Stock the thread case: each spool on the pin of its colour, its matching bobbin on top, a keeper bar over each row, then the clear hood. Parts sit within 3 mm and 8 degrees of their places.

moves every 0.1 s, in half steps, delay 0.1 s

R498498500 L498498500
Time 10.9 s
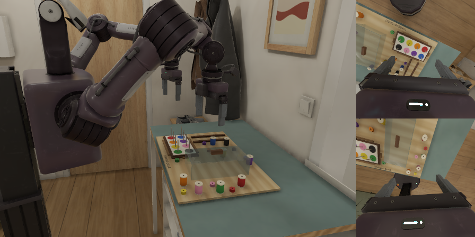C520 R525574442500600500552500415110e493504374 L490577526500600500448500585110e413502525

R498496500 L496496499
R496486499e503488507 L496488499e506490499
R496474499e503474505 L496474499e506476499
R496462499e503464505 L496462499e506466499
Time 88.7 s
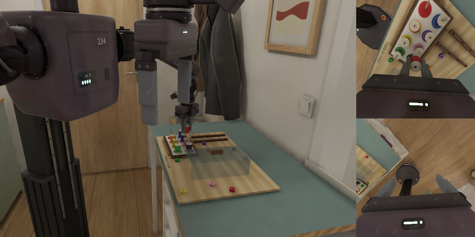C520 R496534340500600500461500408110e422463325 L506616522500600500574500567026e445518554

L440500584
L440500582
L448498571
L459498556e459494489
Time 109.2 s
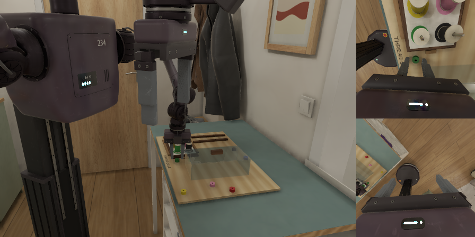C520 R496534339500600500461500408110e422464326 L498638489500600500600500504033e482521545

L498510500
L496504499
L496500499
hold
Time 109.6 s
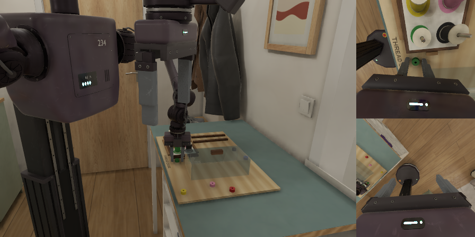C520 R496534339500600500461500408110e422464326 L498640489500600500600500503033e483522545

L498498500500500498467
L498500500
L498500500500500500500
hold
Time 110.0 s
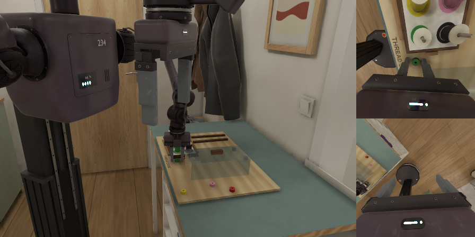C520 R496534339500600500461500408110e422464326 L498640489500600500600500503020e483522545

hold
hold
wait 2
L498478500
L498456502
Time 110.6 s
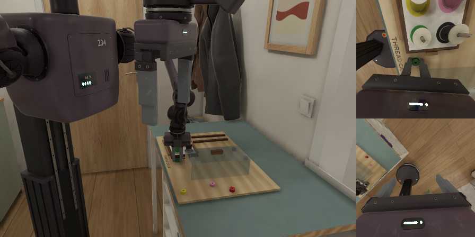C520 R496534339500600500461500408110e422464326 L498638489500600500600500503019e481521546

L497440508
L495430517
L498428538
L499434559
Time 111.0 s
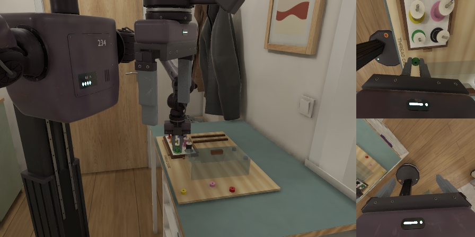C520 R496534339500600500461500408110e422464326 L498623494501600500600499503019e467518551

L498458561
L498484552
L501498535
L502502514
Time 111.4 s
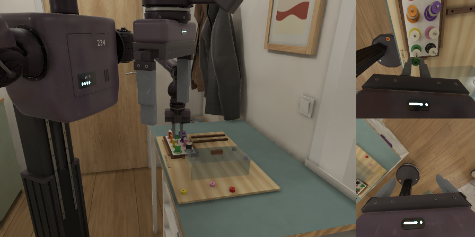C520 R495534340500600500461500408110e422464326 L498618505500600500600500503019e453516554

L499502504
hold
hold
hold
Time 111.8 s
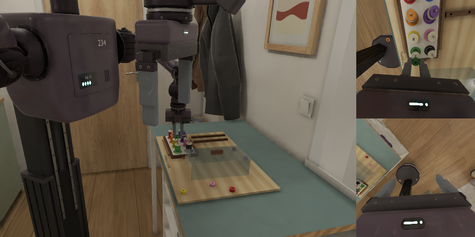C520 R496534339500600500461500408110e422464326 L499619505500600500600500503019e453516554

L498504502
L498510502
L498516500
L498518498
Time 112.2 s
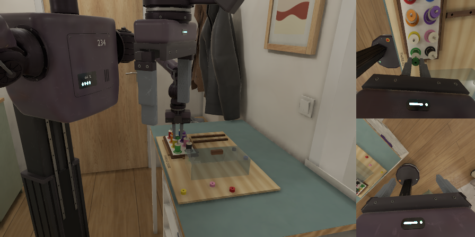C520 R496534339500600500461500408110e422464326 L499621506500600500600500503019e454516554

L498518500
L498518500
L496516499
L496512499500500500514
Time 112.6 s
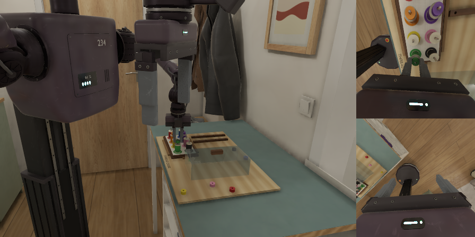C520 R496534339500600500461500408110e422464326 L499625506500600500600500503019e457516553

L498506498
L498502498
hold
hold
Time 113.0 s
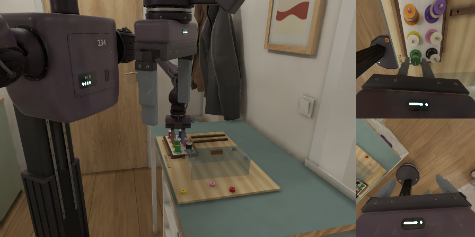C520 R496534339500600500461500408110e422464326 L499626505500600500600500503033e458516553

hold
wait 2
L498474500
L500450500
L508450501
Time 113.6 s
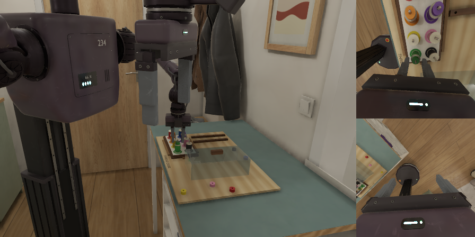C520 R496534340500600500461500408110e422464326 L499621506500600500600500503033e455516553

L522466504
L553484509
L583498515
L596512518
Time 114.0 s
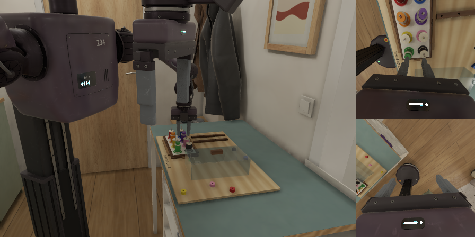C520 R495534339500600500461500408110e422464326 L510617508500600500600500503033e461517553

L601520516
L601526516
L600528518
L600530518
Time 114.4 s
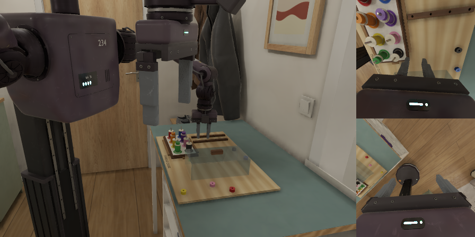C520 R496534340500600500461500408110e422464326 L534623512499600500600501503033e479519547

L598530518
L600528518
L596526518e578514442
L585522516
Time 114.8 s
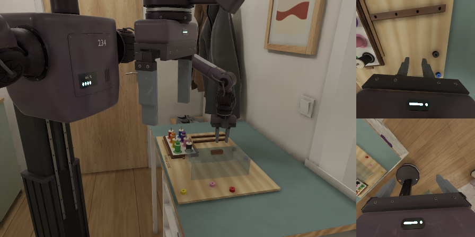C520 R496534340500600500461500408110e421464326 L556630516499600500600501503033e496523536

L569512513
L539506508
L518500503
hold
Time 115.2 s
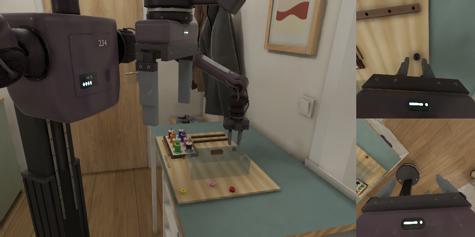C520 R496534339500600500461500408110e421464326 L567632518500600500600500503033e503525528

L498496502
hold
hold
L498510498
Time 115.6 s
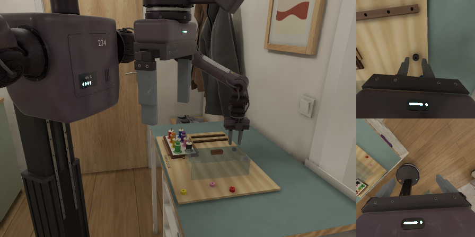C520 R496534340500600500461500408110e421464326 L567632518500600500600500503033e503525528

L496522497
L496524499
L498522500
L496518499
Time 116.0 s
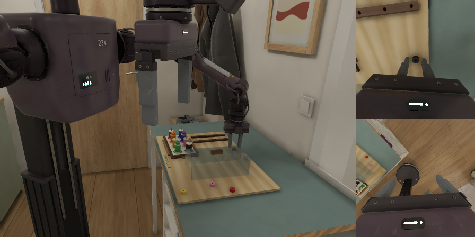C520 R496534339500600500461500408110e421464326 L567638518500600500600500503033e504527526

L496510499
L496504497
hold
hold
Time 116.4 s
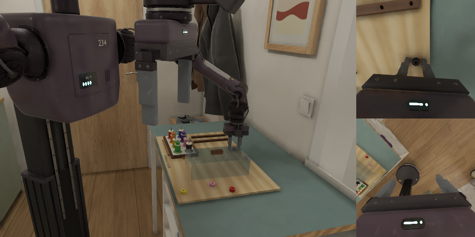C520 R496534339500600500461500408110e421464326 L567640518500600500600500503033e505528526

L498498500500500500467
hold
hold
hold
hold
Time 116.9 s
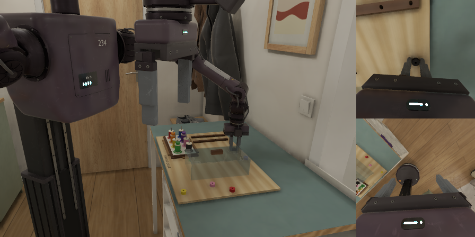C520 R496534339500600500461500408110e421464326 L567640518500600500600500503019e505528526

hold
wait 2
L498490498
L496482497
L486478496
